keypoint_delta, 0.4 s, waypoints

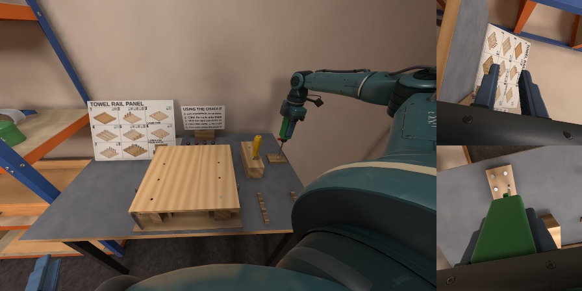R 302 351 555, 0 100 -2, 6 -2 -100, 42. L -394 429 98, -51 2 86, -2 -100 1, 26. Base. Head -32 38. Camera 541, 0 62 79, 100 0 0

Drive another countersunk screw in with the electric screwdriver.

R500490500500500490499500510 L500500500 B500500500
